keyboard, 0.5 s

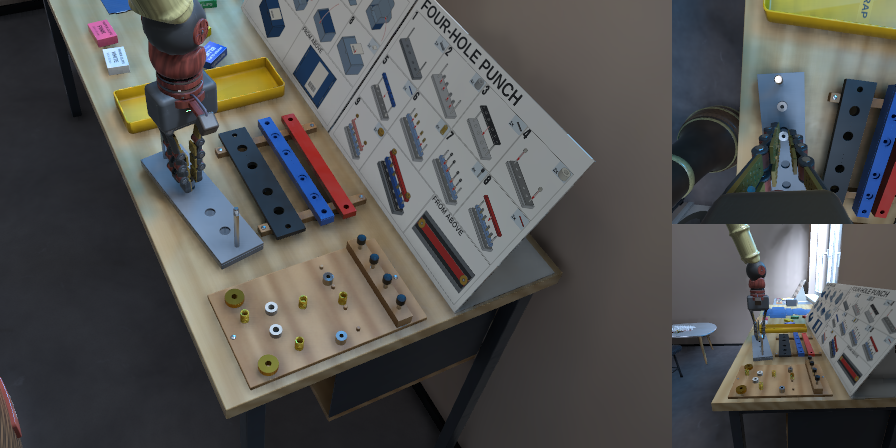R -162 827 802, 0 100 0, 80 0 60, 13. Camera 869, 7 76 65, 100 -9 0

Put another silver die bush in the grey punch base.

> f8 x5
